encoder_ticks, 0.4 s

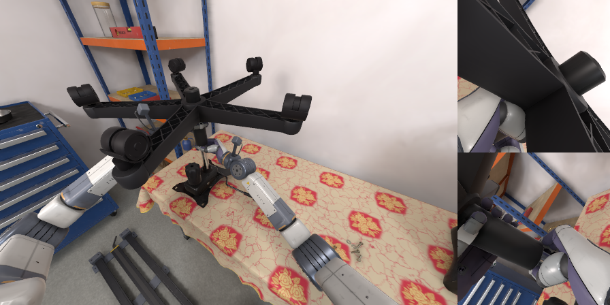R joints 42 -2 -43 78 -130 23 -111, 631 212 958, -2 100 0, 100 2 -3, 0, tips 13 43 120, 19 55 122, 4 50 123, -12 56 121, -27 70 110. L joints 41 52 -32 109 -119 24 -85, 638 169 1067, 31 -95 -4, -95 -31 1, 14, tips 13 -29 121, 21 -60 124, 4 -57 122, -12 -63 121, -27 -75 109. Torso joints 600. Base. Head 8 38. Camera 141 11 1324, 78 11 -62, 14 -99 0
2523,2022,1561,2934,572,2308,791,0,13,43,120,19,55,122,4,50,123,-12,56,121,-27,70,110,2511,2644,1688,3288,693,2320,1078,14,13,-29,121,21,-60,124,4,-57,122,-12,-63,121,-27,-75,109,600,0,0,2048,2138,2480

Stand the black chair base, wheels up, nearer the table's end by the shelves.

2520,2024,1576,2966,546,2328,806,0,19,67,108,20,45,118,5,43,120,-12,54,120,-27,66,109,2537,2665,1690,3305,700,2356,1077,0,18,-55,112,20,-45,119,4,-55,121,-12,-61,120,-27,-71,109,602,0,0,2049,2140,2481
